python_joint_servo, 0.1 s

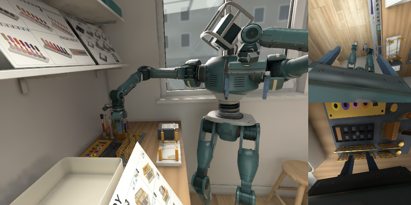R joints 104 68 -124 78 -80 71 -115, 462 -499 146, 0 0 -100, -85 -53 0, 36. L joints 110 34 -85 105 -69 101 -106, 401 112 379, 0 0 -100, 0 -100 0, 110. Torso joints 433. Base. Camera 1068 155 517, -80 -54 -24, -55 84 -6
right.servo_j([1.819, 1.194, -2.167, 1.363, -1.402, 1.237, -2.016])
right.gripper.move(0.036)
left.servo_j([1.924, 0.599, -1.483, 1.834, -1.210, 1.764, -1.857])
left.gripper.move(0.110)
torso.move(0.433)
base.move(0.000, 0.000, 0.000)

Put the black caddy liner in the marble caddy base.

right.servo_j([1.677, 1.117, -2.153, 1.163, -1.325, 1.137, -2.053])
